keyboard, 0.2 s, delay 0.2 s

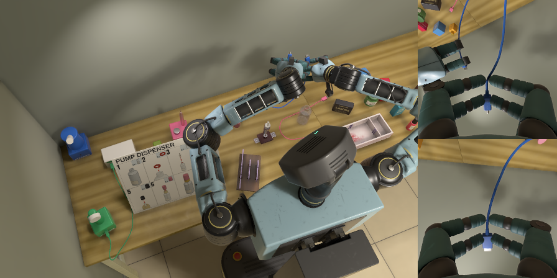R 330 1092 865, -37 59 71, -89 0 -46, 3, tips 19 -10 109, 19 10 109, -19 13 111, -19 -13 111. L 238 996 798, 14 59 79, -98 0 17, 4, tips 19 10 109, 19 -10 109, -19 -11 110, -19 11 110. Base. Camera 1472, -3 89 46, 100 3 0

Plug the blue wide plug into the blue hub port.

L> x1 B 4 3 1.0
